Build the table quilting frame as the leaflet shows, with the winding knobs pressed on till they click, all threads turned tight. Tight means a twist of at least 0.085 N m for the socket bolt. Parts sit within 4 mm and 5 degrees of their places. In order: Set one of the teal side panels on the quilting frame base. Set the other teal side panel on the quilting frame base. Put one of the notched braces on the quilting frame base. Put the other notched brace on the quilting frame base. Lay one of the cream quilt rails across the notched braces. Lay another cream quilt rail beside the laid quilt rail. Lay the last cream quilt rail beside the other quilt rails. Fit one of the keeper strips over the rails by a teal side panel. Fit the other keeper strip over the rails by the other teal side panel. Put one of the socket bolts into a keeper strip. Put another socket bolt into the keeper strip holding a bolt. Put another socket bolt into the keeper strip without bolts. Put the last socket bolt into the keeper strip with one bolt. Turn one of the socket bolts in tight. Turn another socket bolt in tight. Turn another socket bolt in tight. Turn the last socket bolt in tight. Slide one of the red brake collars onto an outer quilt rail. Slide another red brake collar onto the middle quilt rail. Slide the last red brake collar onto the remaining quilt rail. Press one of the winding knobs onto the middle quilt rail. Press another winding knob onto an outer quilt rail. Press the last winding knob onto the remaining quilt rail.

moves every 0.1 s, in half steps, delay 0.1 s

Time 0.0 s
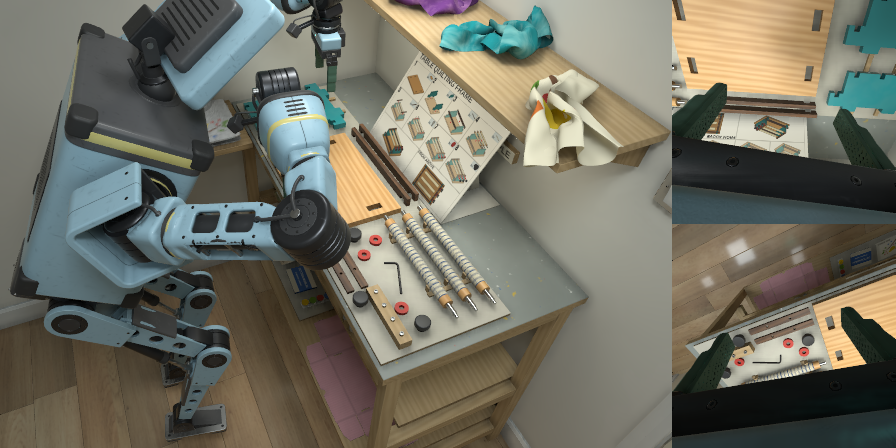C545 R475682457500600500475500597110e492641383 L495676549500600500474500597110e431633591

hold
B501499504
B503497513
B506493527
B510490540
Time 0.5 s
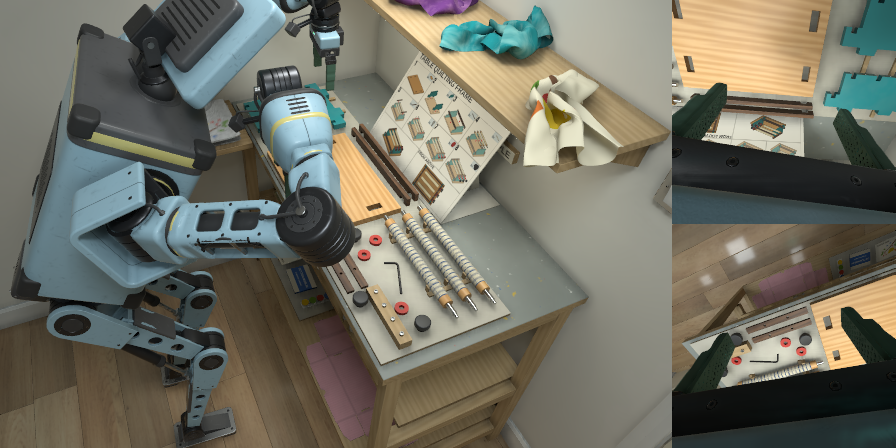C545 R476682460500600500471500596110e497641387 L493676553500600500470500595110e427633592

B513487551
B515485560
B516483567
B518483572
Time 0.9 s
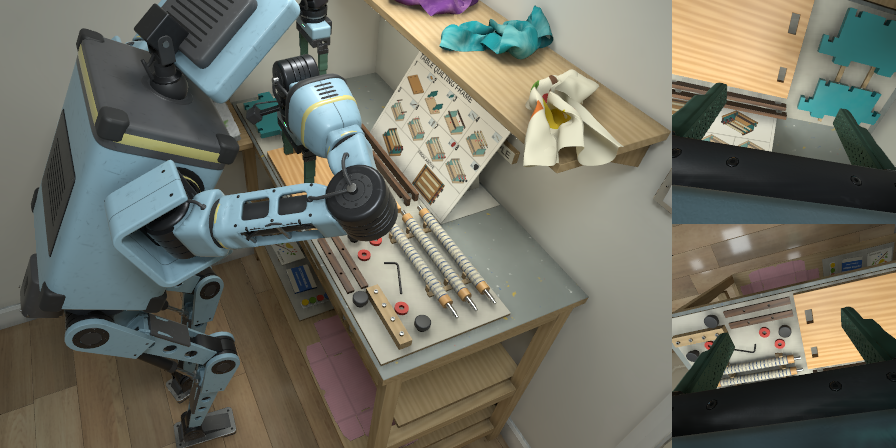C545 R484682472500600500455500589110e517641404 L484676567500600500453500588110e412633593

B519482573
B518482573
B517483571
B516485565
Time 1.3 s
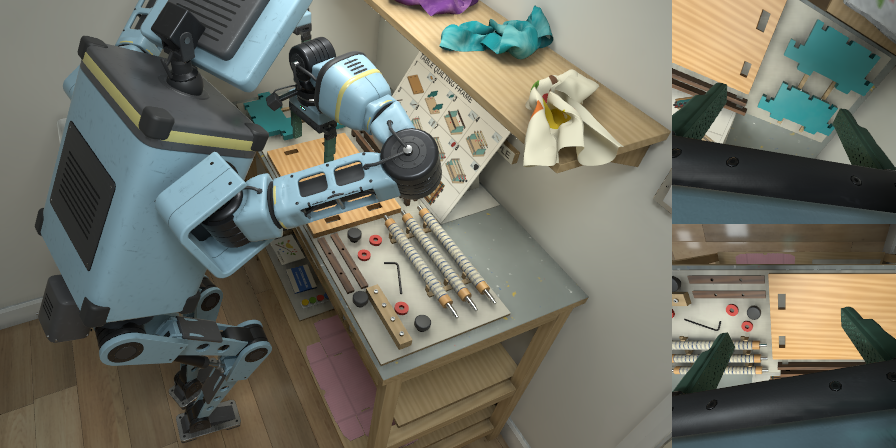C545 R490682489500600500436500577110e537641430 L469676581500600500435500576110e393633591

B514486557
B512488547
B509491535
B505495523
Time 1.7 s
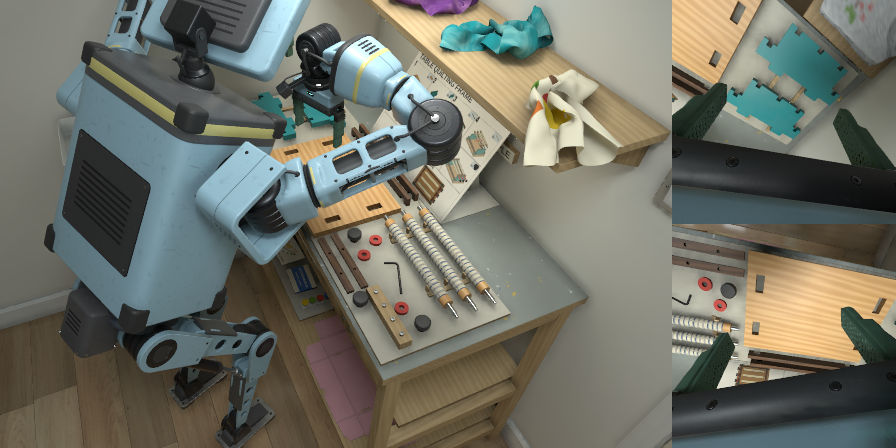C545 R492682501500600500425500566110e547641450 L457676589500600500424500566110e381633588

B502498510
hold
hold
hold
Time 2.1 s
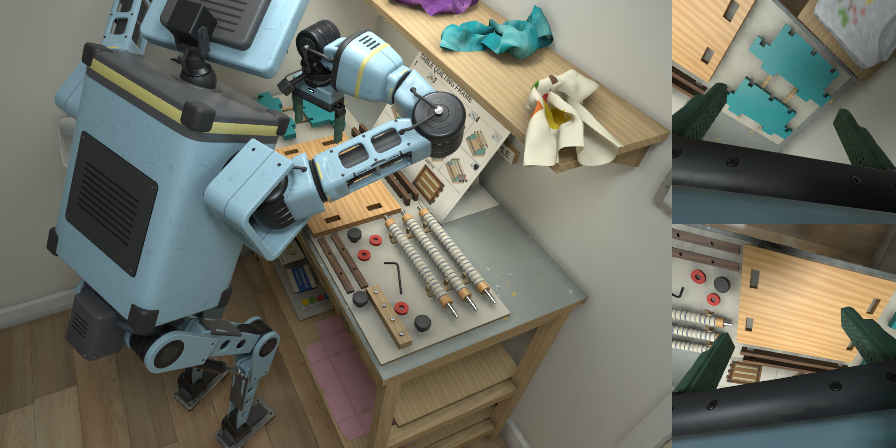C545 R492682503500600500424500565110e548641452 L455676590500600500423500564110e379633587

hold
hold
R507510512511506507460 L500522502504488499500
R515520524521514515460 L499548504509476498500
R525530533531522524460 L499570506511464498500
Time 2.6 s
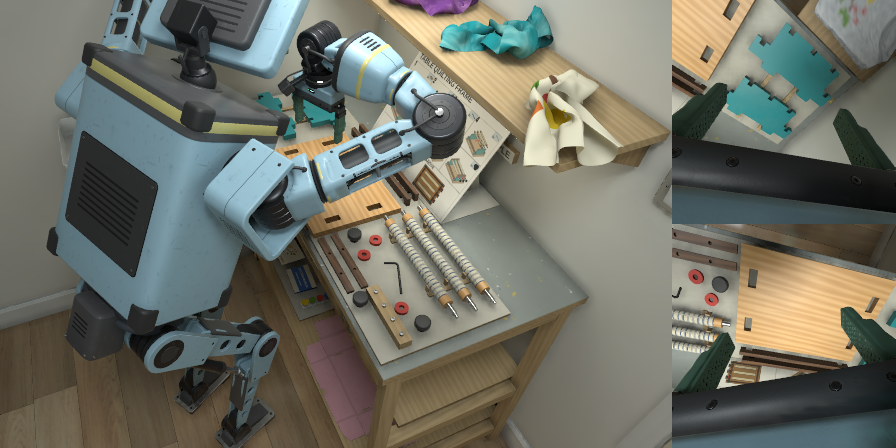C545 R493683504497600505426494567096e550645448 L455679590500600502419499559110e378635588

R529534542538526530461 L498582508513456499500
R532538547542528532500 L496592509515452497500e501516506
R534538549544528533500 L496592509517450498500
R534534547544528531500 L494592509517450498500
